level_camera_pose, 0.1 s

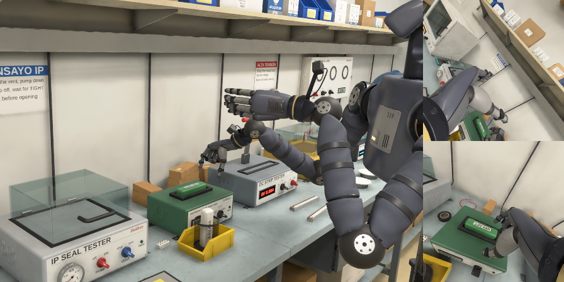R 15 459 1470, -31 94 -13, -74 -15 66, 48, tips 15 4 124, 15 89 126, 7 44 74, -10 40 66, -21 39 59. L 104 138 1130, -40 -1 92, 92 1 40, 96, tips 15 12 123, 21 -106 124, 4 -106 125, -13 -107 122, -28 -104 102. Camera 1568, 1 23 97, 100 -5 0
R504615617469594487426485566048t500500500i500500500m500500500r500500500l500500500 L526535532460499592592501540096t500500500i500500500m500500500r500500500l500500500

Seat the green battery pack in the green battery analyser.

R515611615465593493427477564048m500500499l501500500
